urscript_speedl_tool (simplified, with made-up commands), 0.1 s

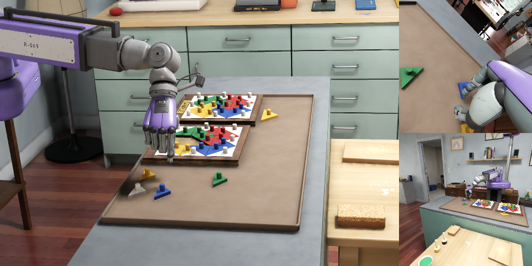R -107 617 1426, 0 100 2, -9 2 -100, 7, tips 15 29 122, 15 66 123, 7 36 87, -8 31 78, -18 33 70. Base. Camera 688, -2 37 93, 100 6 0

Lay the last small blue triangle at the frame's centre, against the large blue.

speedl(in_tool([-0.060, 0.169, 0.043, -0.07, 0.04, -0.55]), a=5)
rq_move(235)
set_thumb([0.000, 0.000, 0.000])
set_index([0.000, 0.000, 0.000])
set_middle([0.000, 0.000, 0.000])
set_ring([0.000, 0.000, 0.000])
set_little([0.000, 0.000, 0.000])
set_base([0.000, 0.000, 0.00])
